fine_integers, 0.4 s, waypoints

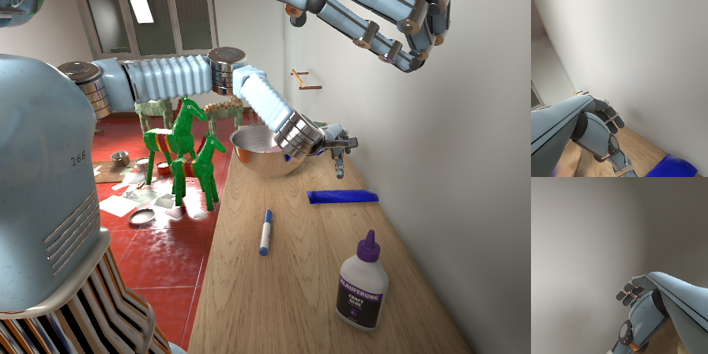R 555 -87 423, 36 69 -63, 81 -56 -14, 108, tips 16 23 126, 25 155 127, 7 155 127, -11 156 122, -28 156 103. L 653 249 107, 36 8 -93, -33 -92 -21, 85, tips 16 -39 127, 25 -140 127, 6 -140 128, -11 -141 123, -28 -143 106. Camera 461 -409 426, -1 88 -48, 100 -1 -4
55518,-8720,42330,-22100,-10639,-9409,10800,1609,2281,12634,2491,15525,12730,654,15509,12731,-1140,15581,12247,-2802,15589,10297,65325,24873,10694,-28901,5559,-5137,8500,1634,-3864,12714,2486,-14008,12739,632,-14021,12752,-1113,-14055,12257,-2775,-14305,10582

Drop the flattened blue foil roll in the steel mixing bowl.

55488,-8656,42332,-22080,-10649,-9408,10800,1608,2283,12635,2493,15526,12730,655,15507,12731,-1141,15580,12247,-2804,15589,10297,66022,23647,7111,-29885,1578,-5381,8506,1630,-3783,12676,2488,-13987,12742,629,-14040,12746,-1114,-14111,12195,-2661,-14163,10698
